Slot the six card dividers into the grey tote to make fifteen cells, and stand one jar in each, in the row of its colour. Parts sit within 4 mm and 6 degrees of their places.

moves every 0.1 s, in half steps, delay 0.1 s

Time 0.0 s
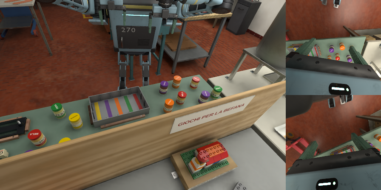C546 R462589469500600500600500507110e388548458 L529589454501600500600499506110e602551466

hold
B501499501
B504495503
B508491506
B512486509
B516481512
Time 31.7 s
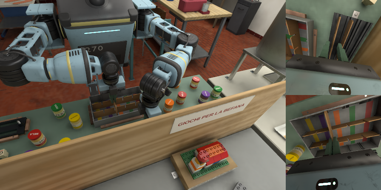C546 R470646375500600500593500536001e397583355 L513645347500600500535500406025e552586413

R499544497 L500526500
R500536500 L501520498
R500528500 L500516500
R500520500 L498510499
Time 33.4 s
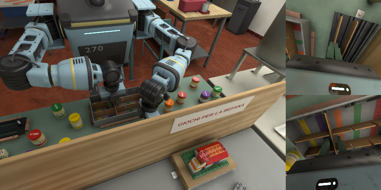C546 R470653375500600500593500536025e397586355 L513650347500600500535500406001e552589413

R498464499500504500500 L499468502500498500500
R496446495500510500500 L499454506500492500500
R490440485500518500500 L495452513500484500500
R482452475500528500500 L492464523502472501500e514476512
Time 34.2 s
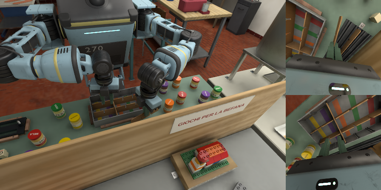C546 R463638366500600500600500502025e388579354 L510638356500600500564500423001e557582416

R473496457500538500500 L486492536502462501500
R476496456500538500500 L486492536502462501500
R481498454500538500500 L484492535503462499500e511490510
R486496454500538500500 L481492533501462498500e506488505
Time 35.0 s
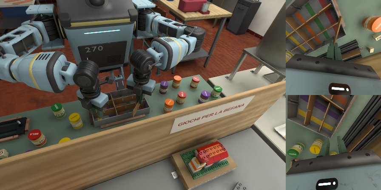C546 R457636347500600501586500450025e381577354 L503634369501600500594500467001e560580419

R515496454500538500500 L471492525500462500500
R520496457500538500500 L470492523500462500500
R525498457497538501500 L467492519502462501500
R530498459497538501500 L466494518502462501500
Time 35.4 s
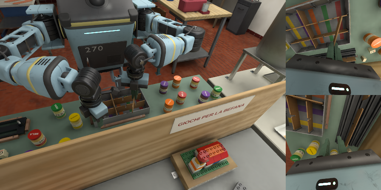C546 R461635336500600500566500425025e387578354 L496632374501600500600499498001e558579417

R532498460500538500500 L464494517500462500500e482490486
R531500462500538500500 L465494515500462500500e483484489
R530506464498534499500 L465500515502466501500
R531512462498528499500 L467508516502470501500
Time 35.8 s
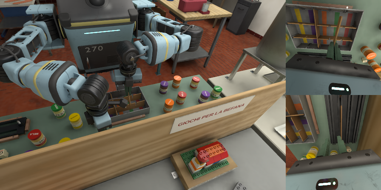C546 R468635328500600500543500410025e397578355 L488631378501600500597499525001e555576415

R525524470500520500500 L473520513500480500500
R516526483 L486524506
R505524494498502499500 L494524503500498500500
R501514498 L497516501
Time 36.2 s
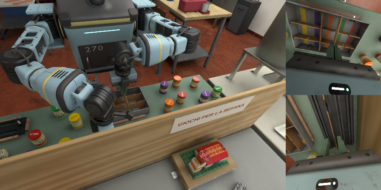C546 R472641323500600500534500406025e403581356 L484636380501600500594499534001e552579413

R500506500
hold
R500502500
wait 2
R500502500 L503508499500498500506
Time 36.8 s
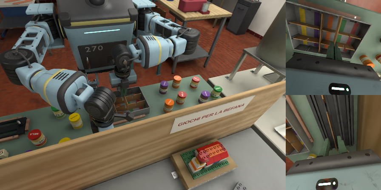C546 R472642323500600500535500406025e402581356 L484636379501600501594499534001e552579413

R500508500 L504516500
R500516500500498500500 L502530501
R500520500 L500540500
R500526500500498500500 L500546500
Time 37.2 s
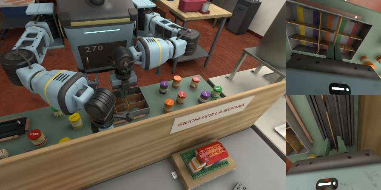C546 R472644323500600500535500406025e402583356 L485641379501600501594499535001e553583413

R500528500 L500546500
R500526500 L500544500
R501520498 L500536500
R501514498 L502530501
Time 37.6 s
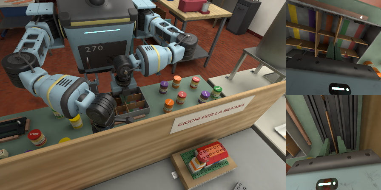C546 R472649323500600500536500407025e403586356 L485650379501600501594499535001e552588413

R500510500 L502520501
R500506500 L502510501e501498498
R501506498 L502506501
L502504501
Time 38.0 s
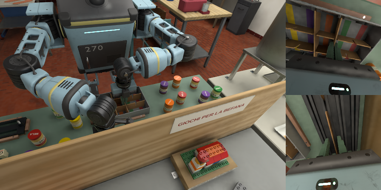C546 R472652324500600500536500407025e403587356 L485651379501600500594499535001e552587413

hold
hold
hold
R500500500500500500475 L502504501500500500524
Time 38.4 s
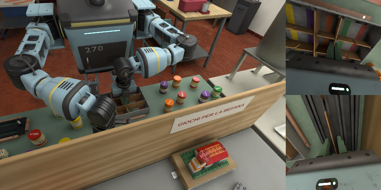C546 R472652323500600500536500407025e403587356 L485651379501600500594499535001e552587413

hold
hold
hold
R500498500 L498498499
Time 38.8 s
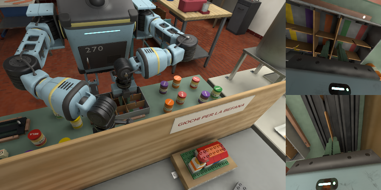C546 R472651323500600500536500407001e403587356 L485652380501600500594499535025e553587413

R500490500 L498488499
R500476500 L500474500
R498458504500494500500 L505454498500506500500
R497450510500488500500 L513440498500514500500
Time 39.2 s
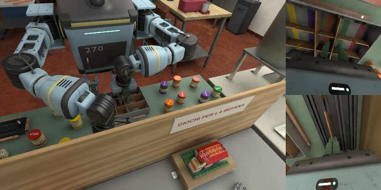C546 R472646324500600500537500407001e402584355 L485647379501600500594499534025e553585413

R495454518500478500500 L523446494500524500500
R491464527502468501500 L534462491500534500500
R490474533502462501500 L542476488500538500500
R489480535500462500500 L548484487500538500500
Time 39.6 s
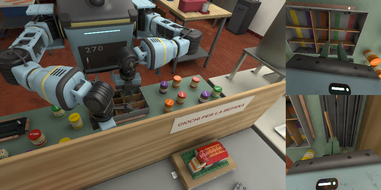C546 R470638329500600500556500417001e398580355 L492637378500600500599500511025e558581416

R488486536500462500500e476484499 L548492487501538498500e523492521
R488488536500462500500 L547496484501538498500e521492520
R488490536502462501500 L548498482500538500500
R489494539502462501500 L547500479500538500500
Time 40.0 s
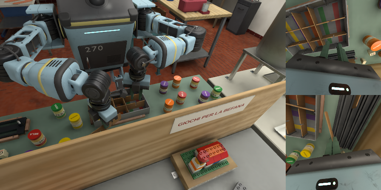C546 R467635337500600500577500437001e393577355 L502636375500600500599500483025e562580421

R489492537500462500500 L543498475498538499500
R489492539500462500500 L538496470498538499500
R487494538502462501500 L536496465500538500500
R487496538502462501500 L531496462500538500500
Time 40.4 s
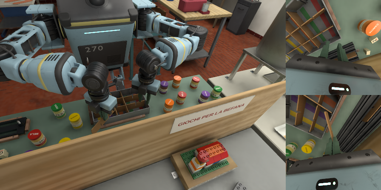C546 R465634345500600500592500461001e389577354 L511635368500600500590500456025e564580423

R489496539500462500500 L527498458500538500500
R489496539500462500500 L521498455498538499500
R487496538500462500500 L513498453498538499500
R487498538502462501500 L510498451498540499500e475494475
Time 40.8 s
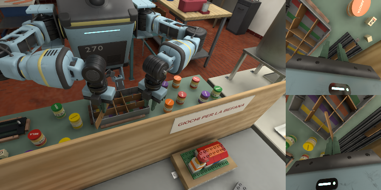C546 R462633354500600500599500489001e386577354 L516635359500600500574500433025e561581420

R487498538502462501500 L505498451500540500500
R489498539500462500500e488494501 L502496449498538499500
R489498539500464500500 L499498450498538499500
R489502539500464500500 L499502450498536499500
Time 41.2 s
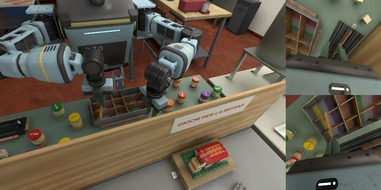C546 R460632362500600500598500517001e383576355 L516634348500600500551500414025e555580414

R489508539502468501500 L500512453498532499500
R488512536502474501500 L499518454498524499500
R491518527500486500500 L500524470500514500500
R494522515 L500526487
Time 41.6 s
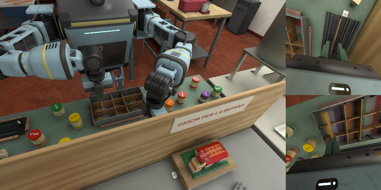C546 R457635370500600500593500536001e382577354 L516638339500600500535501406025e547583409

R499520506 L502520496
R501512503 L501512498
hold
hold
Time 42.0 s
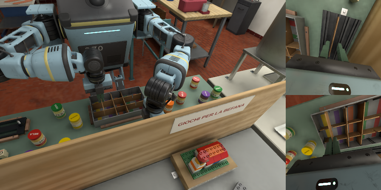C546 R457637371500600500593500536001e382579354 L516641339500600500535500406025e547584409

hold
R502506501500500500506 L499504502
R502516501 L499508502
R502530501 L499514502
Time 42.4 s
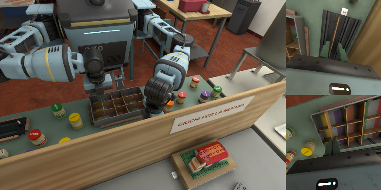C546 R457639371500600500593500536001e382580354 L516642339500600500535500406025e547585409

R500542500 L500520500
R500548500 L500526500
R500548500 L500530500
R500546500e504516500 L500528500
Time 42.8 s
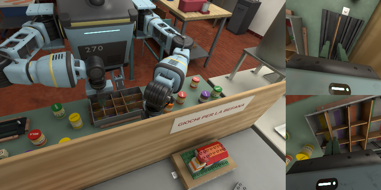C546 R457648371500600500593500536001e383585354 L516647339500600500535500406025e547588409

R500540500e504514500 L500522500
R500528500 L500514500e500500500
R498520499500500500506 L500510500
R498516499 L501506498
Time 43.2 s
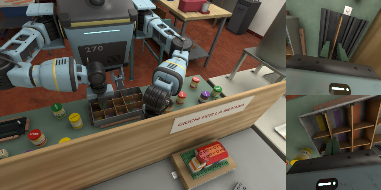C546 R457652371500600501593500536001e383586354 L516650339500600500535500406025e546589409

R498510499
L501502498
R500508500
hold
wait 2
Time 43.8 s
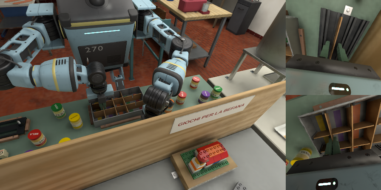C546 R457652371500600500593500536001e383586354 L516651339500600500535500406025e546589409

hold
R498508499500500500540 L500500500500500500475
R500508500500500500540
R500508500500500500540
R501500498500500500540
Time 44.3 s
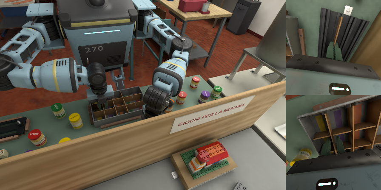C546 R457653371500600501593500536033e383587354 L516651339500600500535500406002e547589409

R500498500500500500527 L500500500
hold
R500500500
hold
R500496500 L500494500
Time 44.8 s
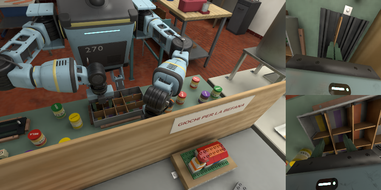C546 R457653371500600501593500536060e383587354 L516651339500600500535500406001e546589409

R500490500 L500484500
R500476500 L499468502500498500500
R498462499 L497452505500492500500
R490454493 L495448513500484500500
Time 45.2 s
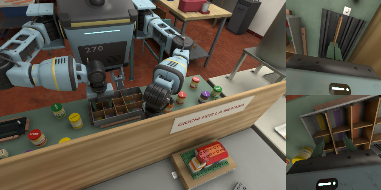C546 R457648371500600501593500536060e383584354 L516644339500600500537500407001e547586409

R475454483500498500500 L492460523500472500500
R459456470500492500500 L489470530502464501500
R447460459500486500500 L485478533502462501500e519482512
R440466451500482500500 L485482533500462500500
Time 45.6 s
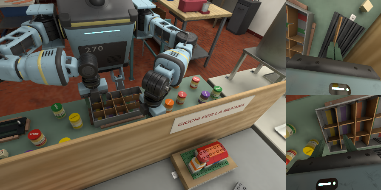C546 R450639365500600500591500541060e373580355 L514637345500600500558500419001e551582412

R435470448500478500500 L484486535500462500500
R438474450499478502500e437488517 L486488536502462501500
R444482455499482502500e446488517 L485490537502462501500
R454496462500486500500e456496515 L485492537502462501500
